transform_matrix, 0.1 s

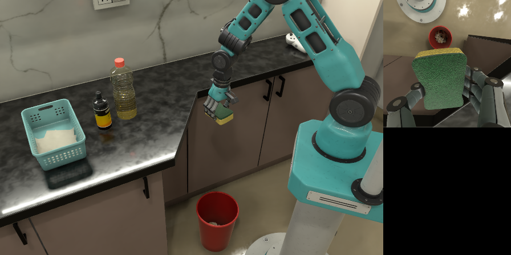R 435 -90 863, 5 2 -100, 58 81 5, 48, tips 0 -36 122, 19 27 123, 0 26 124, -19 26 124. Camera 207 900 1652, 24 -72 -65, -95 -32 1
matrix: -0.812 0.581 0.052 0.435 0.583 0.812 0.019 -0.090 -0.031 0.046 -0.998 0.863; gripper: 0.048; thumb: 0.000 -0.036 0.122; index: 0.019 0.027 0.123; middle: 0.000 0.026 0.124; ring: -0.019 0.026 0.124

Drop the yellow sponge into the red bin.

matrix: -0.807 0.589 0.036 0.421 0.589 0.808 0.003 -0.099 -0.028 0.023 -0.999 0.809; gripper: 0.032; thumb: 0.000 -0.031 0.121; index: 0.019 0.023 0.122; middle: 0.000 0.022 0.123; ring: -0.019 0.023 0.123
